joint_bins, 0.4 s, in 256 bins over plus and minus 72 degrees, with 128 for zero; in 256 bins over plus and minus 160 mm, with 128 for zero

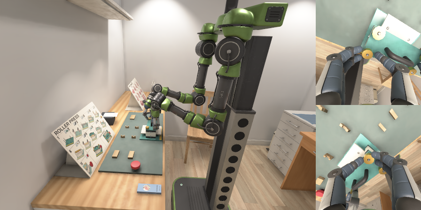R joints -8 -5 114 24 -77 143, 472 -124 968, 0 0 -100, -69 -72 0, 21, tips 0 -19 143, 12 15 145, -12 22 147. L joints -24 -4 114 28 -80 136, 421 14 968, 0 0 -100, 33 -94 0, 28, tips 0 23 146, 12 -22 146, -12 -22 147. Torso joints 750. Base. Camera 377 961 1510, 3 -93 -37, -100 -4 3

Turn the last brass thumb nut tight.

128 128 128 128 128 128 11 128 128 128 128 128 128 128 128 128 128 128 127 128 128 127 31 128 126 128 128 129 128 128 131 128 128 128 128 128
